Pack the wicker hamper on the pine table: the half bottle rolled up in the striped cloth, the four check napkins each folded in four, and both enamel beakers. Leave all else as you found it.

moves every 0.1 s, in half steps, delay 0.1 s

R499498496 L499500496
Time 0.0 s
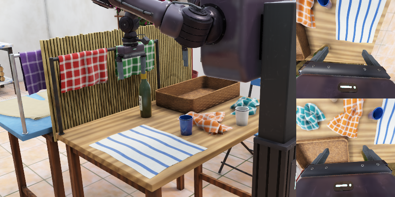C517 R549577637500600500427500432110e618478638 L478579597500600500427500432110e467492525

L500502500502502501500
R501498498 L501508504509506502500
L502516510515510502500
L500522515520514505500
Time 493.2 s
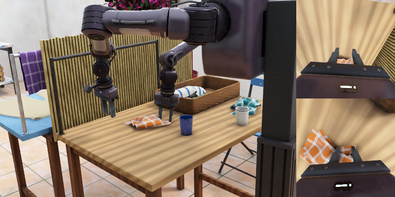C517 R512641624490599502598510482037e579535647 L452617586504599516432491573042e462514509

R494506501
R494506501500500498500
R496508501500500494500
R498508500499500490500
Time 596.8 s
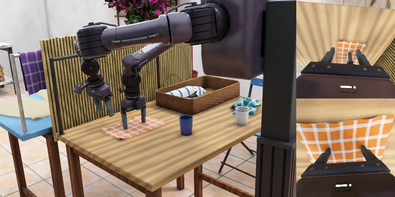C517 R476641611500600500574500568099e541532614 L450612576518597516433500574070e460526496

hold
hold
R504498499500498500500
L502498500
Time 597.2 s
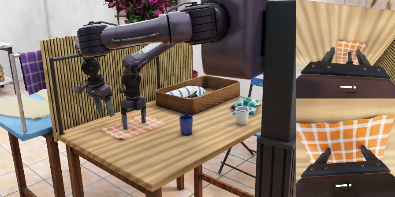C517 R476641611500600500574500568099e541532614 L450612576518597516432500573070e460526496

hold
R504502501
R504504501
R504504499
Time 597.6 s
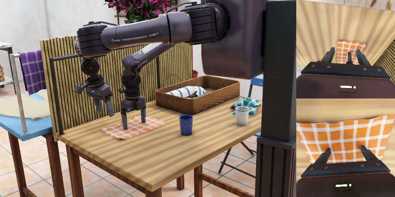C517 R476641612500600500573500568099e541532613 L450612576518597516432500573070e460526496

R504504499
R506506499
R506504500500504500500
R509504502500510500500
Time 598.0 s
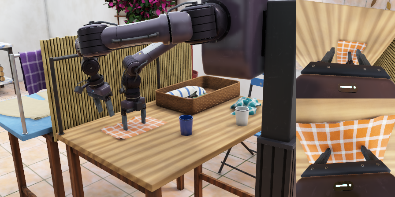C517 R476642612500600500573500568099e541533613 L450612576518597517432500573070e460526496

R511504503500514500500
R515504502500518500500
R517504502498520500500
R516504504498520500500
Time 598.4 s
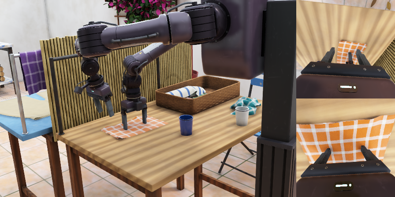C517 R477642612500600500579500561099e542533615 L450612576518597517432500573070e460526496

R516504504500522500500
R517504502500524500500
R517504502498526500500
R518504506498526500500
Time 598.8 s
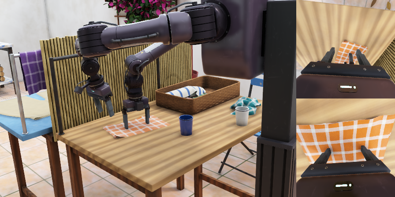C517 R479642613500600500588500547099e544534618 L450612576518597517432500573070e460526496

R517504504500526500500
R517504504500528500500
R517504504498528500500
R518504506498528500500
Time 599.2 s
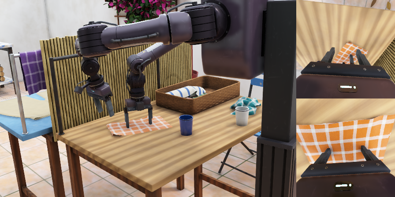C517 R481642614500600500596500529099e546535621 L450612576518597517432500573070e460526496

R518504506500530500500
R517504504500530500500
R517504504500530500500
R520504505500530500500
